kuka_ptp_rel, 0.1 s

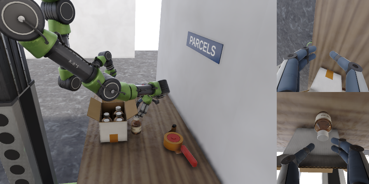R joints -30 37 44 51 -90 119, 474 141 148, -50 -1 -86, 12 -99 -6, 43, tips 0 -31 145, 12 29 147, -12 29 146. L joints 55 -4 113 17 -94 134, 282 503 163, -30 -3 -95, 95 9 -30, 35, tips 0 27 146, 12 -25 146, -12 -26 146. Torso joints 739. Base. Camera 342 -813 744, 13 89 -43, 99 -13 3

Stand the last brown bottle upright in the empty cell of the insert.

R: PTP_REL {A1 -0.01, A2 -0.07, A3 0.16, A4 0.00, A5 -0.04, A6 0.06}
R: GRIP(42.9)
L: GRIP(35.3)
